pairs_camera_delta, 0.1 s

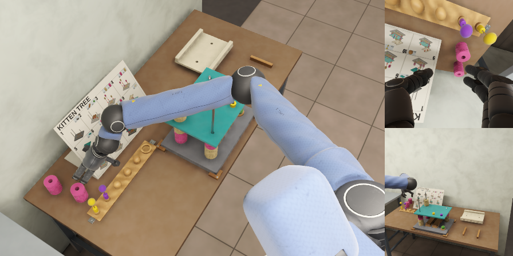R -396 141 1496, -47 36 81, -32 78 -54, 71, tips 0 -48 176, 15 46 177, -15 46 178. Base. Camera 1501, -1 -56 -83

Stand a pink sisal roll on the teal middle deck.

position x=-14 y=+44 z=+15 rotation rx=+0.2 ry=+0.9 rz=+1.5 grip=+1 thumb thumb_x=+0 thumb_y=+0 thumb_z=+0 index index_x=+0 index_y=+0 index_z=+0 middle middle_x=+0 middle_y=+1 middle_z=+0 | base forward=+0 left=+0 turn_left=+0.0
